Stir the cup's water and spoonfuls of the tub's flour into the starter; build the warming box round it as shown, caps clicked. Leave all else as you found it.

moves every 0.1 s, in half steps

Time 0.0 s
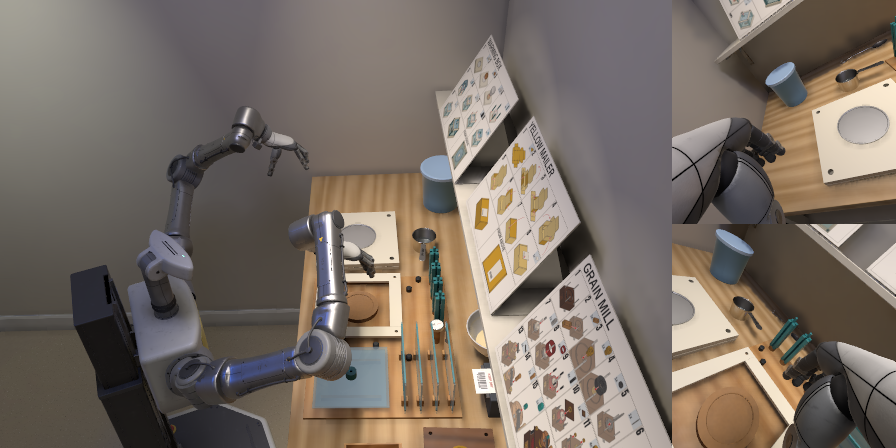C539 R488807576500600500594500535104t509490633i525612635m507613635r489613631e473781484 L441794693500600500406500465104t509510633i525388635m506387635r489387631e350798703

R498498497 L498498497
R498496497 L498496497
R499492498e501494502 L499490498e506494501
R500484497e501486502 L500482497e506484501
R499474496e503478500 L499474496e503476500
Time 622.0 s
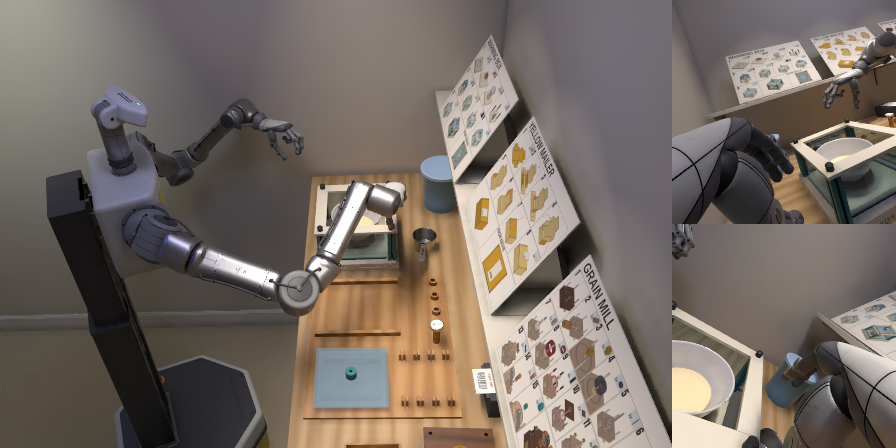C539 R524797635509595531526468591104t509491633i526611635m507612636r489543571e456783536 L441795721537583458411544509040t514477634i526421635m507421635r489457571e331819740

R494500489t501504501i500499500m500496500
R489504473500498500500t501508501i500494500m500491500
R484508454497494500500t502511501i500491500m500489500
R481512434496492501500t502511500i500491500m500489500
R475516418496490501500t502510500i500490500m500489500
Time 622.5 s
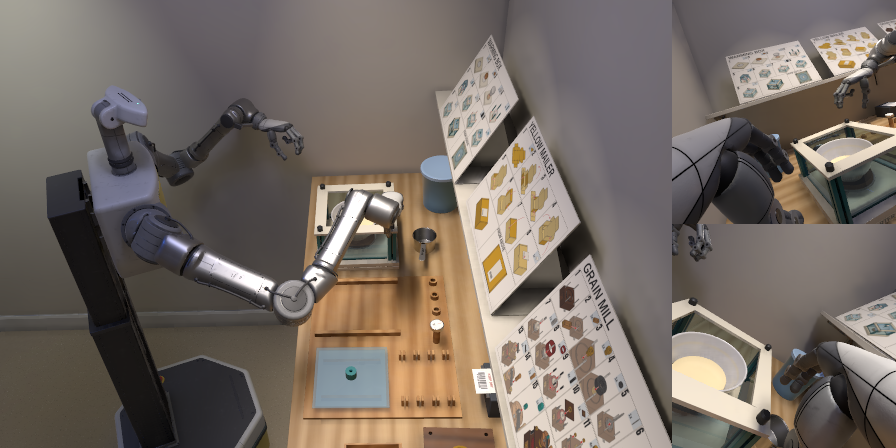C539 R520799624508595529522470593080t511504634i525601636m507599636r489543571e453784528 L441795721537583458411544509040t514477634i526421635m507421635r489457571e331819740

R472518408496488501500t502509500i500490500m500489500
R469520402493488501500t502510500i500490500m500489500
R468520401493488501500t502510500i500490500m500489500
R468520401494488502500t502509500i500489500m500495500
R468520401494488502500t500503500i500496500m500495500
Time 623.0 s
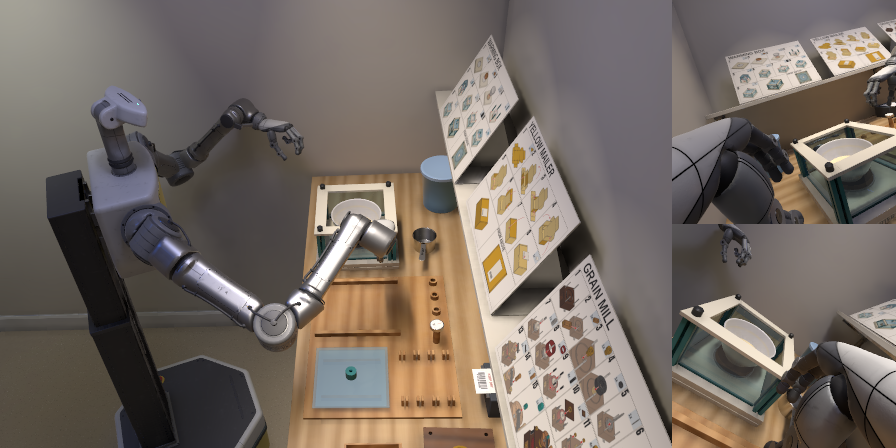C539 R512805600506597525513474596052t513517634i525586636m507584636r489543571e444784509 L441795720537583458411544509040t514477634i526421635m507421635r489457571e331819740

R468522401492488503500t500502500i500496500
R468522401491488502500
R469522402493488501500t500506499i500495499m500497499r500501498e465482449
R469522402494488502500t500502500i500499500m500500499r500501500
R469522402494488502500r500500501
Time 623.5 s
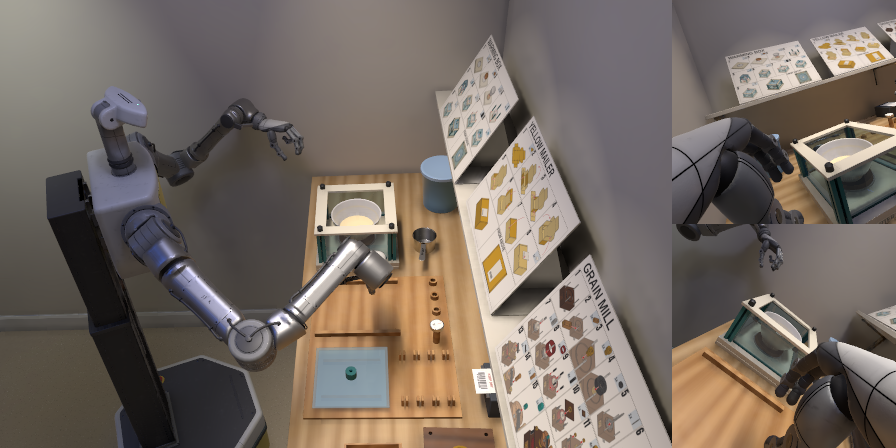C539 R503812570503598519502481598044t514521634i526581635m507581635r489544570e432780493 L441795720537583458411544509040t514477634i526421635m507421635r489457571e331819740

R468522401491488502500m500501500
R468522401491486502500
R469522402494486502500
R469522402494488502500
R467524402491488502500
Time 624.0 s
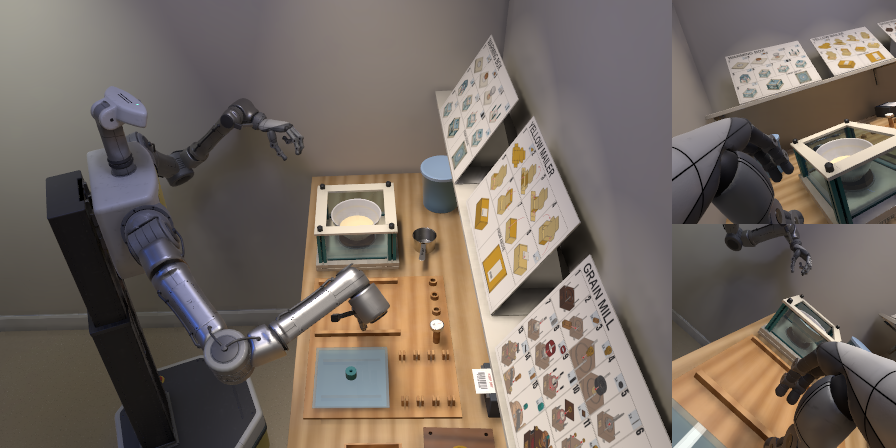C539 R495818543501599514490486599045t514520634i526582636m507582635r489543572e421776482 L441795720537583458411544509040t514477634i526421635m507421635r489457571e331819740

R468528403491488502500
R470532407491488502500
R474538421491488502500
R479544438493488501500e491500495
R485542458493488501500
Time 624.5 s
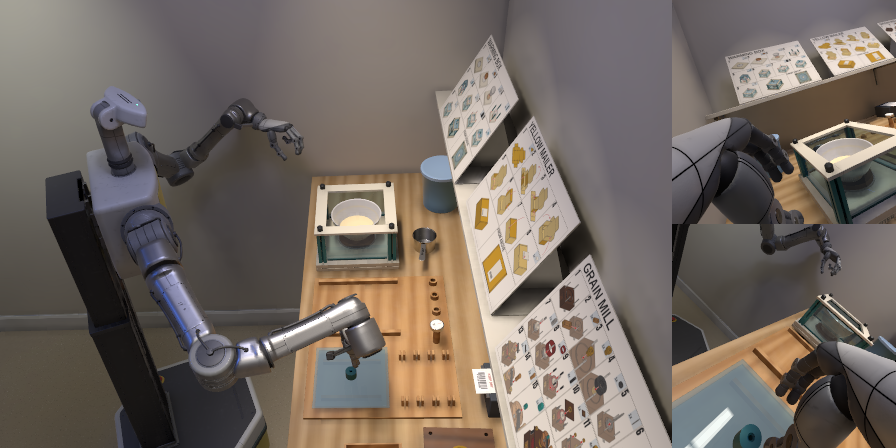C539 R489828523499600508480492598045t514520634i526582636m507582635r489543572e414774477 L441795720537583458411544509040t514477634i526421635m507421635r489457571e331819740

R492532476493492501500
R494520489496496501500
hold
hold
hold
hold
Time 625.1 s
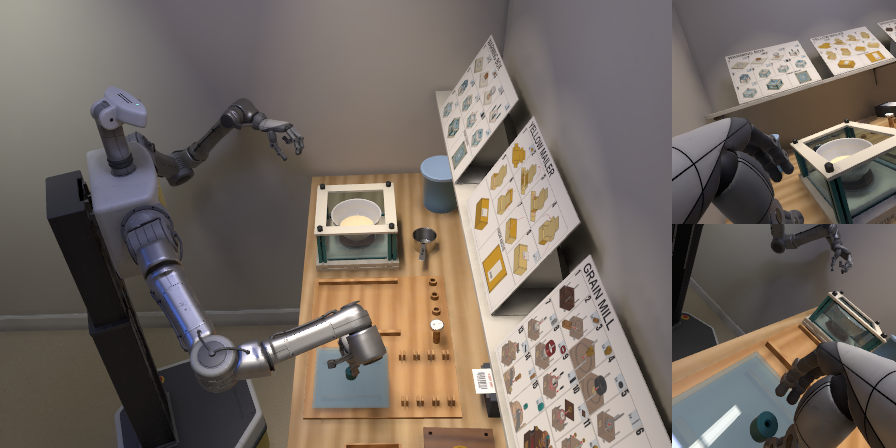C539 R488833520498600505476495597045t514520634i526582636m507582635r489543572e414776477 L441795720537583458411544509040t514477634i526421635m507421635r489457571e331819740

hold
R498498504
hold
hold
hold
R497512500
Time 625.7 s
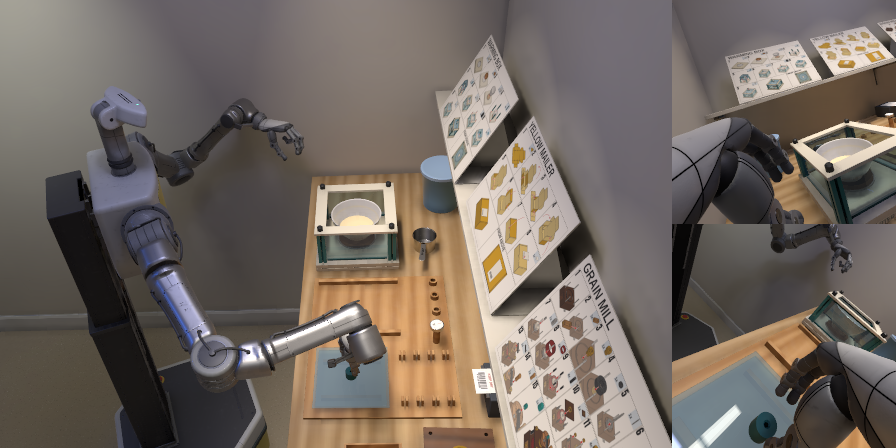C539 R488833520498600505476495597045t514520634i526582636m507582635r489543572e414776477 L441795720537583458411544509040t514477634i526421635m507421635r489457571e331819740

R497526500
R498532501
R497530502
R496526501
R496522501
